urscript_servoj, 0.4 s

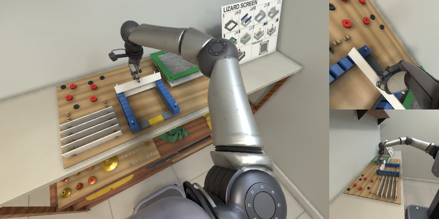R joints 111 29 61 66 -70 -75 32, 579 -133 976, -48 0 -88, 88 0 -48, 0, tips 13 32 104, 20 44 105, 5 44 105, -8 35 47. Torso joints 754. Base. Head -27 56. Camera 115 -34 1415, 50 -25 -83, -45 -89 0
servoj([1.9414, 0.5019, 1.0720, 1.1547, -1.2247, -1.3099, 0.5573])
rq_move(255)
set_thumb([0.013, 0.032, 0.104])
set_index([0.020, 0.044, 0.105])
set_middle([0.005, 0.044, 0.105])
set_ring([-0.008, 0.035, 0.047])
set_torso([0.754])
set_base([0.000, 0.000, 0.0000])
set_head([-0.4636, 0.9697])

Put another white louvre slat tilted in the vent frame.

servoj([1.9403, 0.5464, 1.0631, 1.2378, -1.2530, -1.2341, 0.5727])
set_thumb([0.014, 0.044, 0.100])
set_index([0.019, 0.039, 0.103])
set_middle([0.005, 0.037, 0.102])
set_ring([-0.008, 0.035, 0.048])
set_base([0.000, 0.000, 0.0001])
